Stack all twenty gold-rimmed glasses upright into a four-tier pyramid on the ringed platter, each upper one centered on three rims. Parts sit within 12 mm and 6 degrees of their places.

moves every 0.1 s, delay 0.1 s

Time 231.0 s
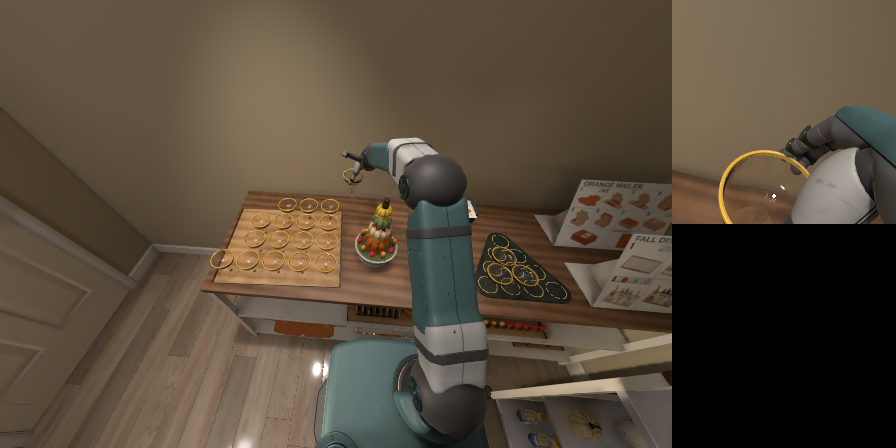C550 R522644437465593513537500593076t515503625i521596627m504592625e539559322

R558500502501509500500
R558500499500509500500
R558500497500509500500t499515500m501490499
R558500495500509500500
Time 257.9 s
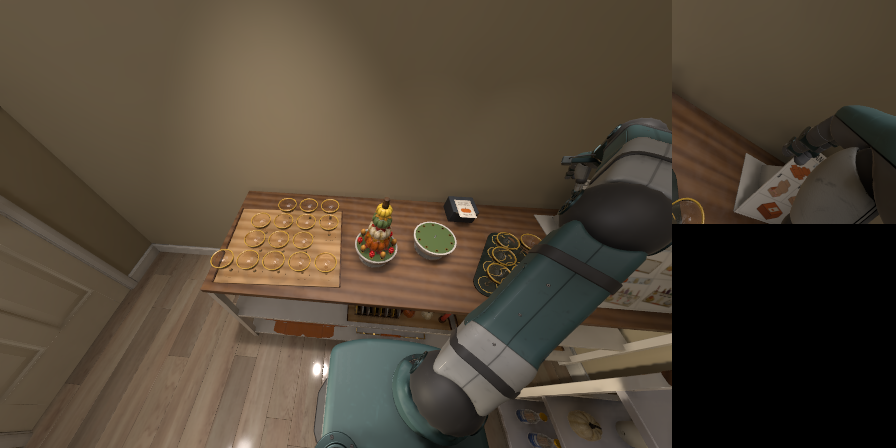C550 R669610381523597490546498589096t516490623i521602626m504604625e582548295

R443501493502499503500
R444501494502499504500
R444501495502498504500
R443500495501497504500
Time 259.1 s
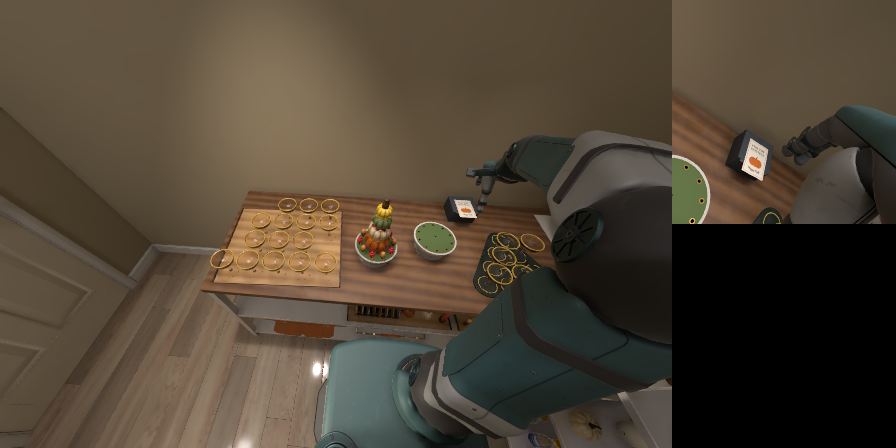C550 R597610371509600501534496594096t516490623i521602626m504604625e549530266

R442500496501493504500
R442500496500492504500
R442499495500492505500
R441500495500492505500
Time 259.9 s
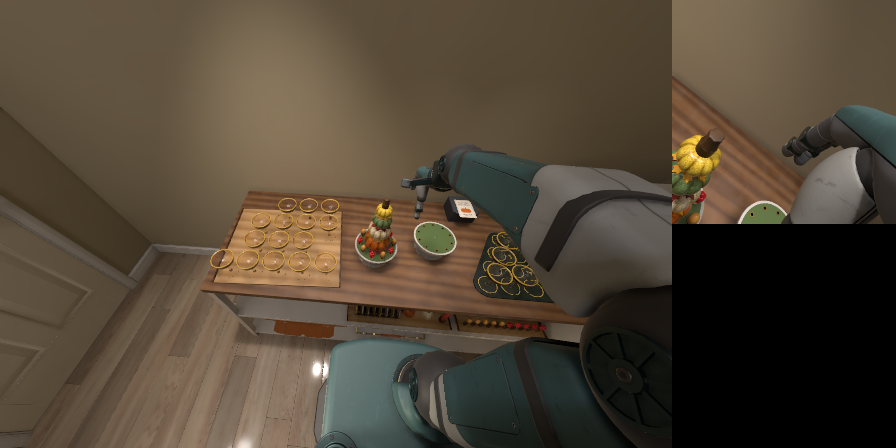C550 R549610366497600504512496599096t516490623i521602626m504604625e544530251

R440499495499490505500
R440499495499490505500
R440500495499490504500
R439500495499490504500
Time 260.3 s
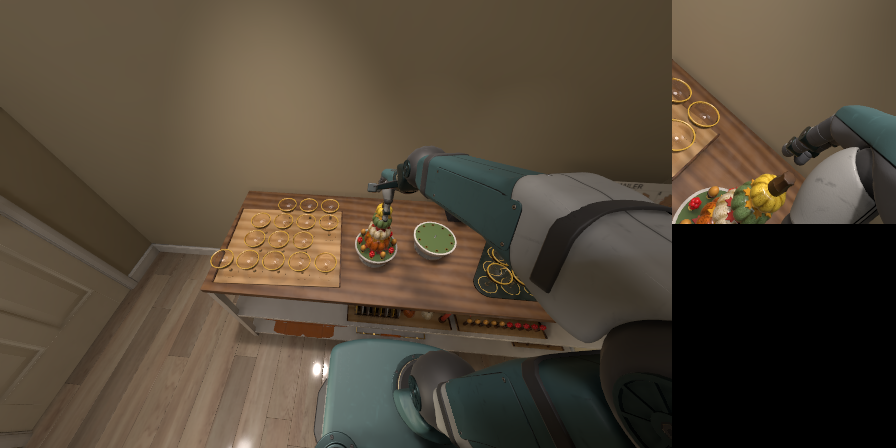C550 R525610363491600502497498600096t516490623i521602626m504604625e546530251

R439500495499490504500
R440503495499491504500
R443510495498492504500
R453525495499493503500
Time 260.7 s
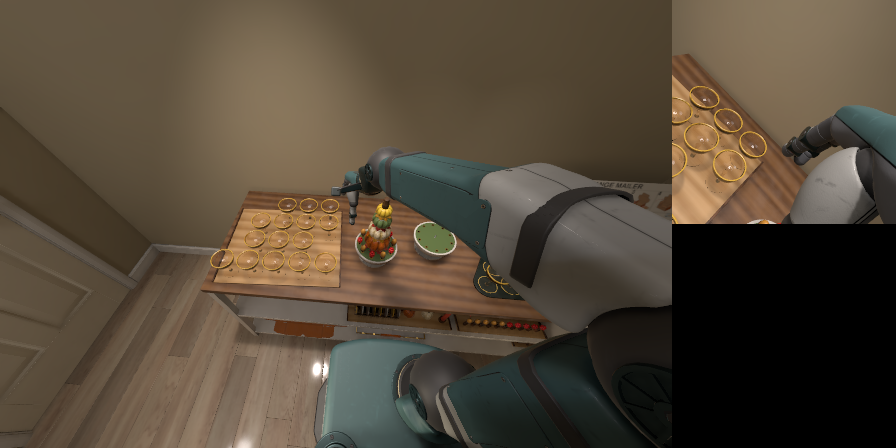C550 R501611360486599498483499599096t516490623i521602626m504604625e545530257

R466541496499495503500
R480551498
R491555500
R497556500
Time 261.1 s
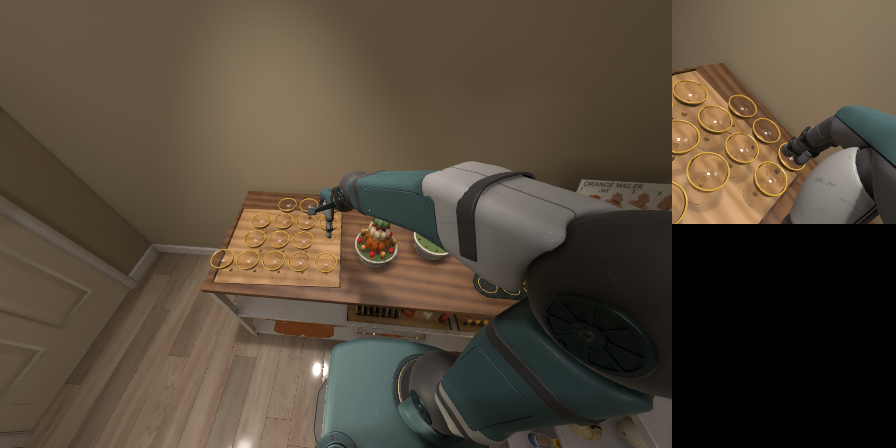C550 R489629359483599496478500597096t516490623i521602626m504604625e539530269

R499556500
R500556500
R500556500
R500555500
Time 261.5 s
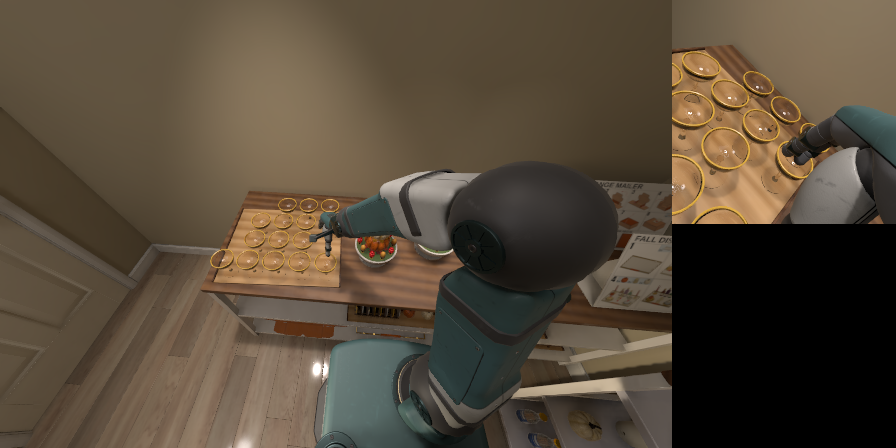C550 R489654359483598496478500597096t516490623i521602626m504604625e531536286

R501553500
R501543500
R501531500
R501516500
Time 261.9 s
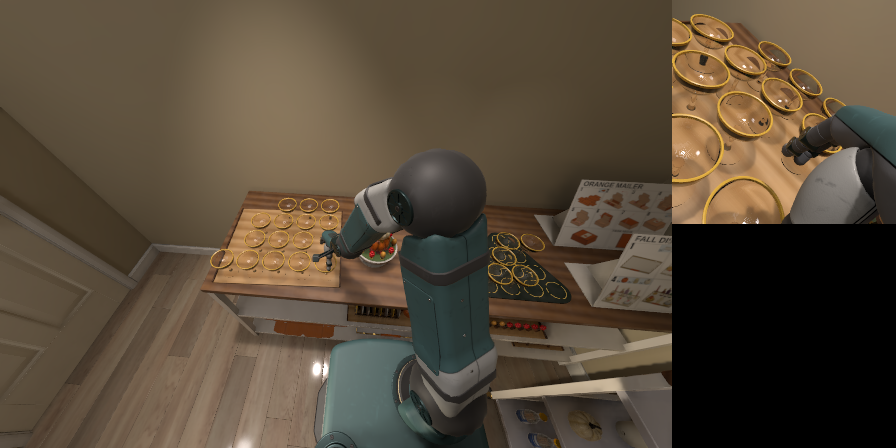C550 R489676358483598496478500597096t516490623i521602626m504604625e524544300

hold
hold
hold
hold
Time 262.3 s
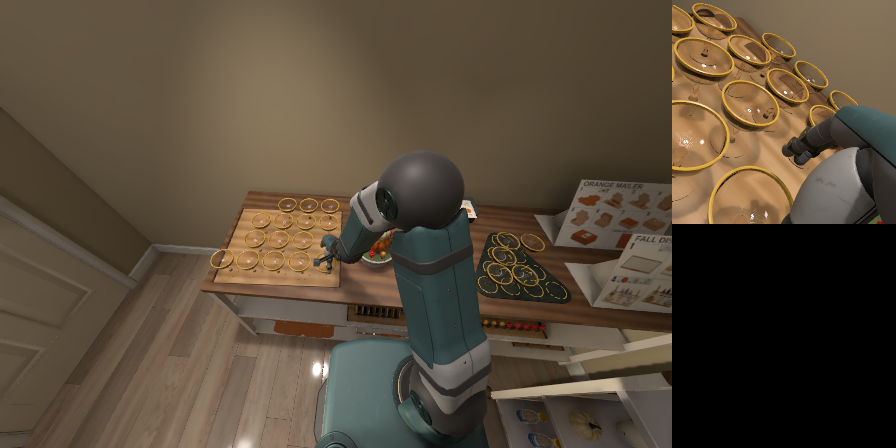C550 R489677359483598496478500597096t516490623i521602626m504604625e523545302

hold
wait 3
R500509501
R500518501
R500521501
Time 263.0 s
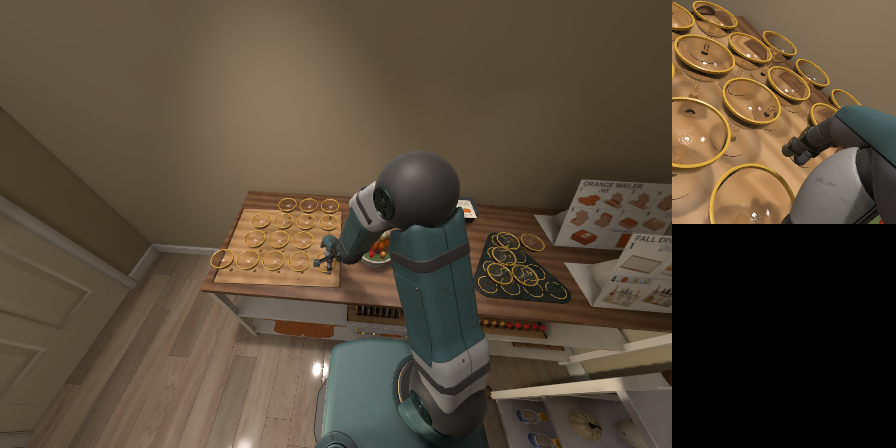C550 R489681359483598496478500597096t516490623i521602626m504604625e522548305

R500518500
R500510499
R500503500
hold
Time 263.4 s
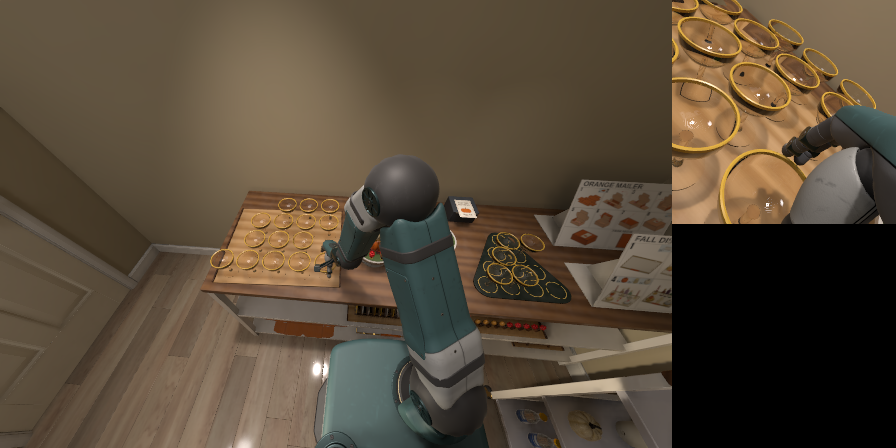C550 R489686359483598496478500597096t516490623i521602626m504604625e520551308

hold
Rt499508501i500498500m500495500
hold
Rt500507501m500495500
Rt500505500m500495500
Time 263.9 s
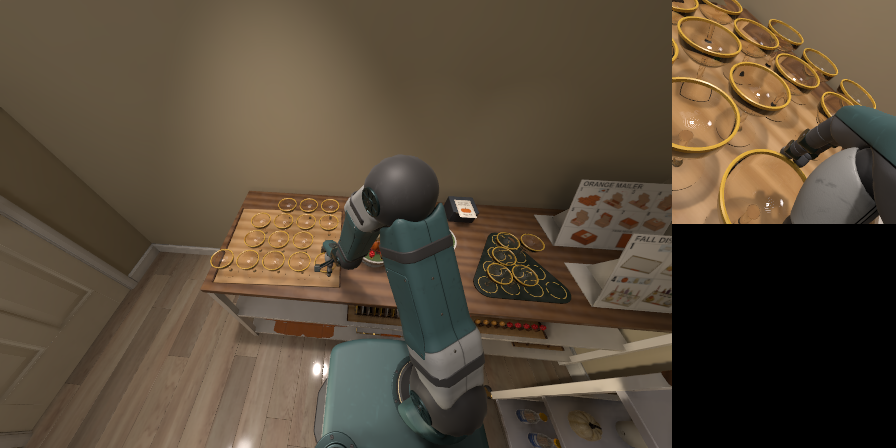C550 R489686359483598496478500597086t515497625i520596627m504599625e520551308

Rt500504500m500495500
Rt500504500m500495500
Rt500499500i501508498m500495500
Rm500495500
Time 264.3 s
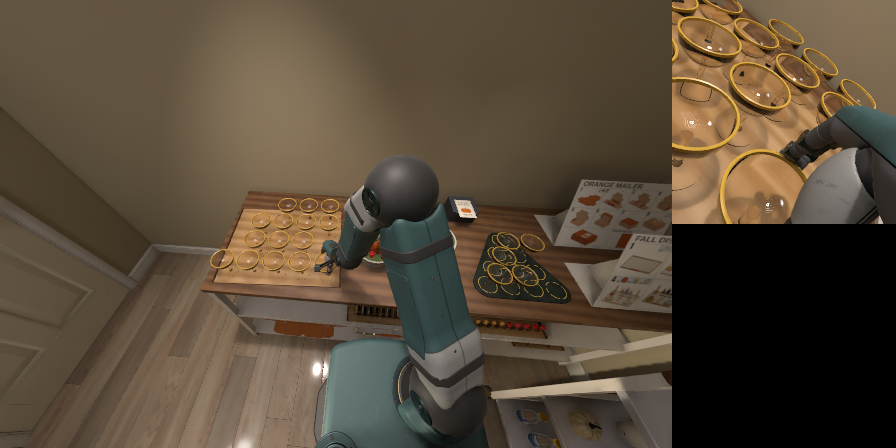C550 R489686359483598496478500597082t515499624i521599626m504593625e520551308

Rm500495500
Rm499500500
Rt500508501i500497501m500499500
Rt500516501i499491502m500497500
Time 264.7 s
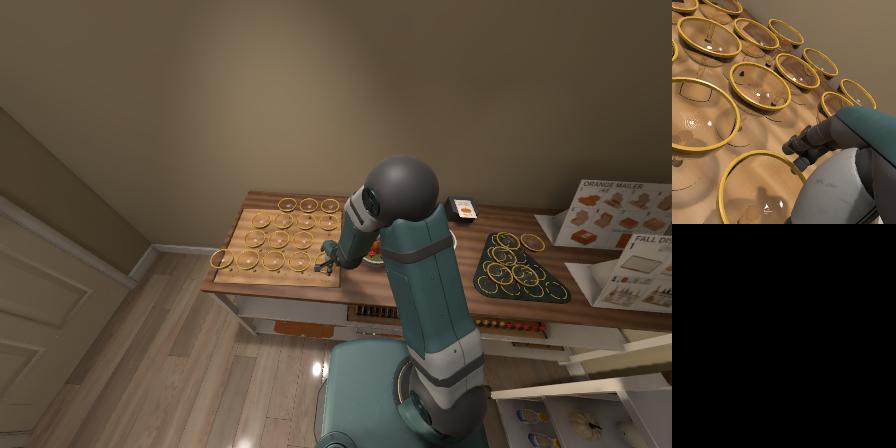C550 R489686359483598496478500597084t515498625i521603625m504591625e520551308

Rt501521501i499488503m500494500
Rt500517500m500492499
Ri500493501m500489499
hold
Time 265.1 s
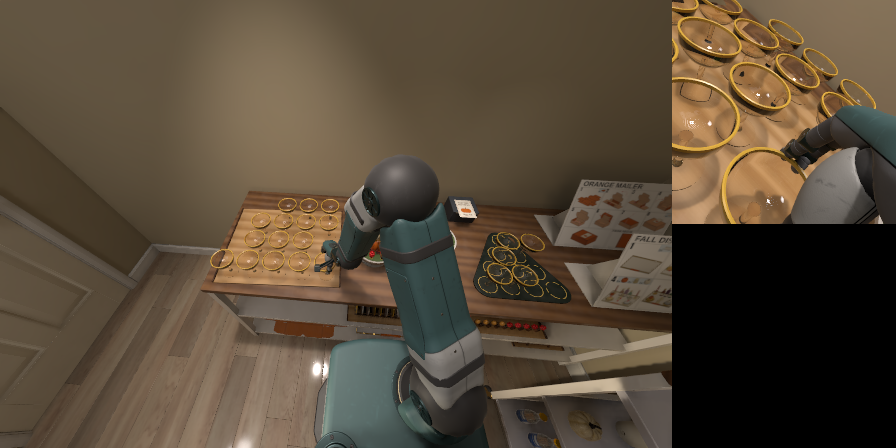C550 R489686359483598496478500597075t516504625i521596627m504593625e520551308

hold
R500486500t500516500i500495501
R500470500
R501455500
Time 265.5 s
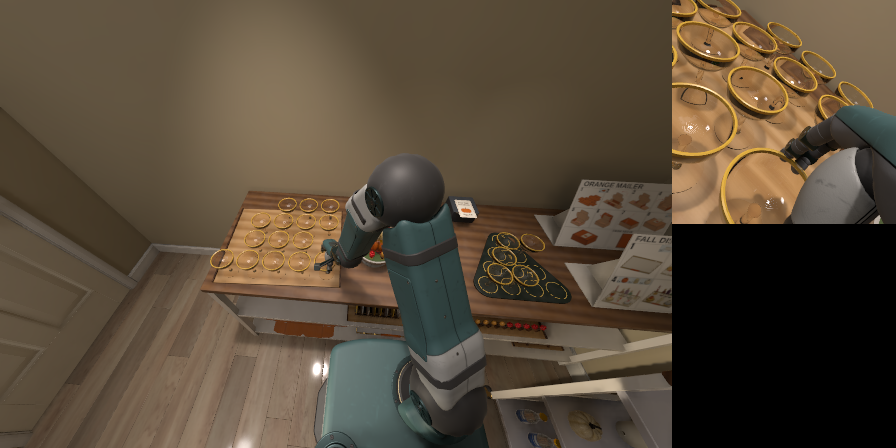C550 R489680359483598496478500597075t515504625i521595627m504592625e522547304

R502447500
R502444500
R503443500500500500500
R504443500500501500500
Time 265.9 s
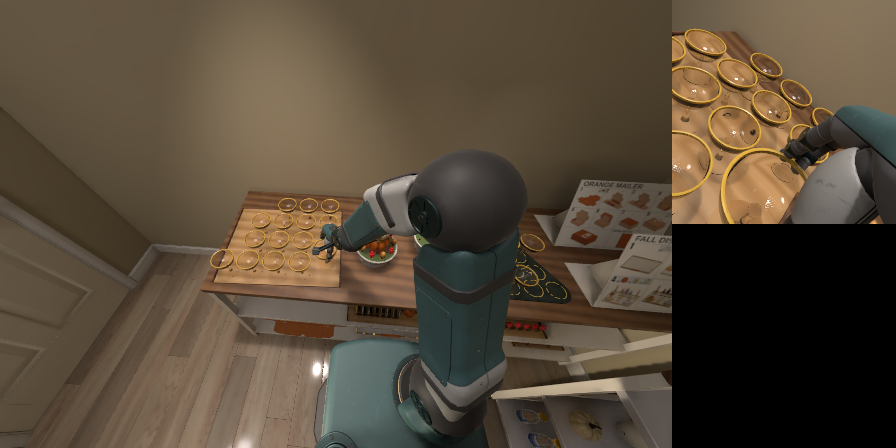C550 R490656359483599497478500598075t515504625i521595627m504592625e532535285

R505443500
R507444500500502500500
R509444500500502500500
R511445500500502500500
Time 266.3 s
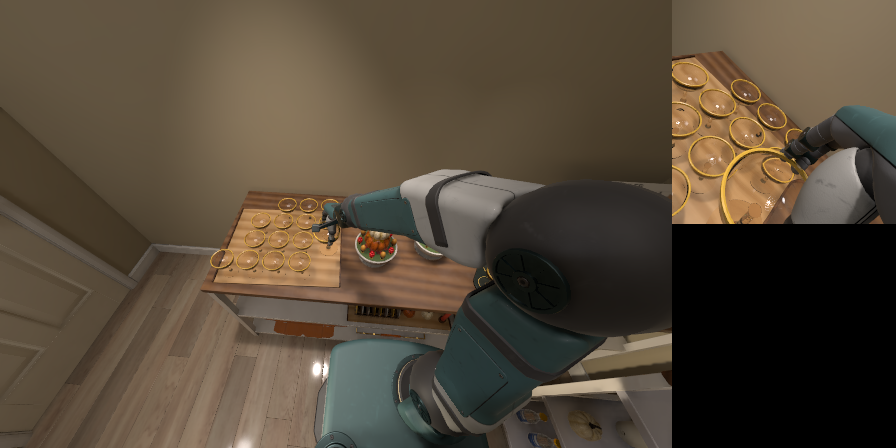C550 R493629359483598497481499598075t515504625i521595627m504592625e541530267

R514445501500503500500
R519447501499505500500
R524450501499506500500
R533457501500508500500
